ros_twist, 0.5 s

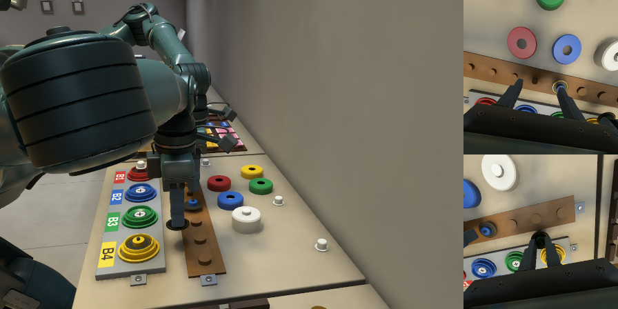R 355 -128 63, -1 -1 -100, 0 -100 1, 18. L 399 37 53, -1 -1 -100, 0 -100 1, 69. Base. Camera 323 -681 391, 21 91 -37, 98 -21 2

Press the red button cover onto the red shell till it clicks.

right_twist: {linear: {x: -0.101, y: 0.152, z: 0.004}, angular: {x: 0.00, y: 0.00, z: 0.00}}
right_gripper: {position: 0.012}
left_twist: {linear: {x: 0.125, y: 0.095, z: -0.024}, angular: {x: 0.00, y: 0.00, z: 0.00}}
left_gripper: {position: 0.069}
cmd_vel: {linear: {x: 0.000, y: 0.000}, angular: {z: 0.000}}
